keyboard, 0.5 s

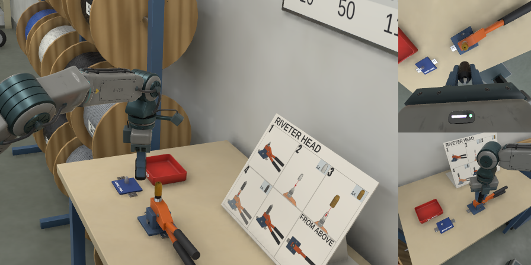R -108 692 1335, 0 100 0, 3 0 -100, 26. Camera 1703, 2 40 92, 100 -6 0

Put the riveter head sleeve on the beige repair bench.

> a60 f101 w2 q3 x26
